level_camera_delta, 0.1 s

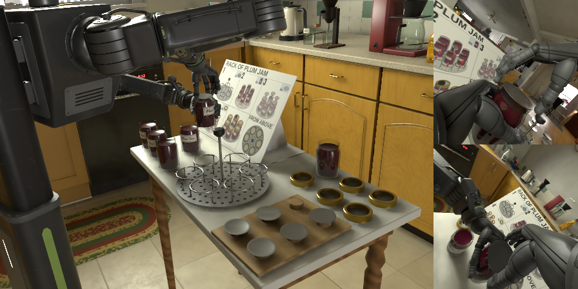R -63 310 1141, 0 100 0, 44 0 90, 71, tips 12 -3 105, 18 81 106, 3 81 105, -10 81 102, -23 80 90. L -58 356 1129, 16 17 -97, -99 3 -15, 58, tips 12 1 105, 17 -69 105, 3 -70 105, -11 -72 103, -24 -73 91. Base. Camera 532, -3 39 92, 100 7 0

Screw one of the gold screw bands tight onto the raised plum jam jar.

R499490499500500500508t500496500i499505500m500505500r500505500l500505498 L500499500500500500485t500461498i500525495m501514496r501508500l501508501 B500500500
